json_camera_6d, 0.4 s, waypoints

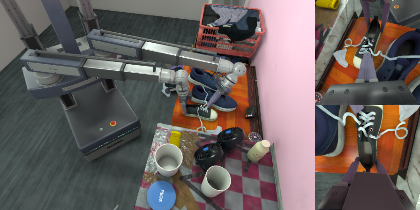R 164 21 1088, 21 64 74, -25 77 -59, 49. L 289 -4 1059, -49 73 48, -28 -65 71, 0. Camera 912, -1 -61 -80
{"right": {"position": [0.164, 0.021, 1.088], "rotation": [0.945, 0.066, -0.321, -0.253, 0.769, -0.587], "gripper": 0.049}, "left": {"position": [0.289, -0.004, 1.059], "rotation": [-0.827, -0.215, -0.520, -0.276, -0.650, 0.708], "gripper": 0.000}}

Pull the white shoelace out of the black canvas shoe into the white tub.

{"right": {"position": [0.163, 0.021, 1.088], "rotation": [0.945, 0.069, -0.320, -0.254, 0.771, -0.583], "gripper": 0.039}, "left": {"position": [0.293, -0.007, 1.065], "rotation": [-0.809, -0.139, -0.571, -0.365, -0.641, 0.675], "gripper": 0.000}}
